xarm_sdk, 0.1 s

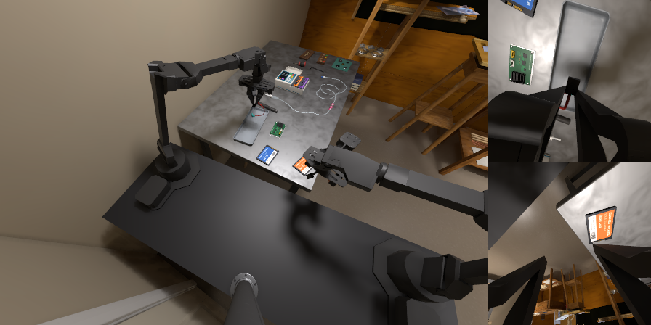R 230 -106 978, 40 -19 -90, 41 91 -1, 61. L 455 255 998, 0 0 -100, -1 100 0, 13. Camera -145 29 1492, 48 23 -85, 43 -90 0
right.set_servo_cartesian([229.6, -105.9, 978.3, -179.4, 26.3, 156.2])
right.set_gripper_position(786)
left.set_servo_cartesian([454.8, 255.1, 997.8, 179.9, 0.2, -179.5])
left.set_gripper_position(167)

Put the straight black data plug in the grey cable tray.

right.set_servo_cartesian([229.7, -105.8, 978.2, -179.5, 26.3, 156.2])
right.set_gripper_position(793)
left.set_servo_cartesian([440.5, 255.6, 971.8, 179.9, 0.2, -179.5])
left.set_gripper_position(38)
